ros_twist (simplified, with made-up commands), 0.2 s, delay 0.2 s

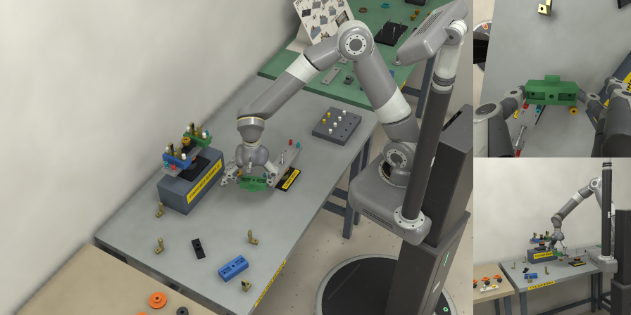R 459 289 132, 1 0 -100, 85 53 1, 89, tips 0 -58 176, 30 104 172, 0 54 178, -30 104 172. Base. Camera -455 1213 1494, 53 -49 -69, -72 -69 -6

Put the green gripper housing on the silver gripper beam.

twist: {linear: {x: 0.029, y: -0.248, z: 0.093}, angular: {x: -0.01, y: 0.00, z: -0.40}}
gripper: {position: 0.074}
thumb: {thumb_x: 0.000, thumb_y: 0.000, thumb_z: 0.000}
index: {index_x: 0.000, index_y: 0.000, index_z: 0.000}
middle: {middle_x: 0.000, middle_y: 0.000, middle_z: 0.000}
ring: {ring_x: 0.000, ring_y: 0.000, ring_z: 0.000}
cmd_vel: {linear: {x: 0.000, y: 0.000}, angular: {z: 0.00}}
